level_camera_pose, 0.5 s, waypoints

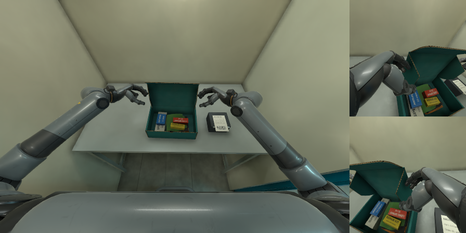R 141 451 429, -77 64 4, 5 0 100, 49, tips 17 13 124, 26 78 125, 6 80 125, -13 40 66. L -165 444 439, 77 64 -2, -4 1 -100, 49, tips 17 -14 123, 26 -78 125, 6 -80 124, -13 -40 67. Base. Head 0 54. Camera 679, 0 81 58, 100 0 0
R535613357423564504505500600049t500500500i500500500m500500500r500500500 L459611360577564498496501400049t500500500i500500500m500500500r500500500 B500500500 E500500

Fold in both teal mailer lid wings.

R535613355423564504505500600050t500499500i500503500 L459612358577563497496501400050i500497499
